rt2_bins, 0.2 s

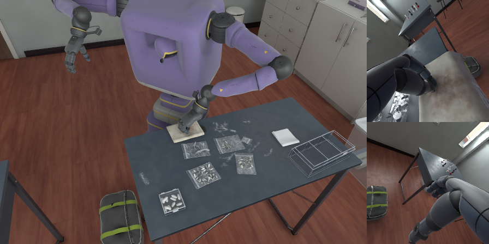R 450 -258 996, 0 0 -100, 100 0 0, 83, tips 17 -11 104, 26 92 107, 7 92 107. L 405 248 779, 1 0 -100, -89 45 -1, 0, tips 17 -36 106, 26 -41 107, 7 -41 107. Camera 1108 574 1585, -64 -31 -70, -45 89 2

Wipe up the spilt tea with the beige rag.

0 128 128 128 128 128 128 0 128 128 128 128 128 128 128 128 128 112 146 128 128 128 128 255 128 128 128 128 128 128 128 128 128
